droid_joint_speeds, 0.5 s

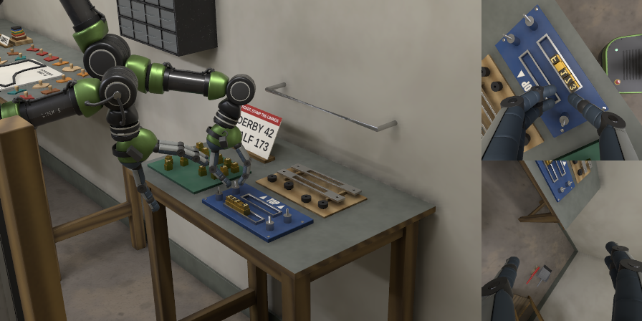R joints 2 -31 135 0 -102 0, 361 -231 229, 67 -2 -74, 74 -2 67, 126, tips 0 -75 146, 12 74 147, -12 74 147. L joints -12 16 65 12 -110 -2, 511 78 72, 16 -25 -96, -97 16 -20, 18, tips 0 18 145, 12 -16 146, -12 -17 147. Torso joints 825. Base. Camera 348 -1615 888, 10 91 -41, 99 -13 -4

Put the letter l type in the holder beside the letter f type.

[0.00, 0.00, 0.00, 0.00, 0.00, 0.00, 0.00, 0.000, 0.000, 0.000, 0.000, 0.000, 0.000, 0.000, 0.000, 0.000, 0.12, -0.25, 0.35, -1.04, 0.14, -1.28, 0.86, 0.000, 0.000, 0.000, 0.000, 0.000, 0.000, 0.000, 0.000, 0.000, 0.000, 0.000, 0.000, 0.000]
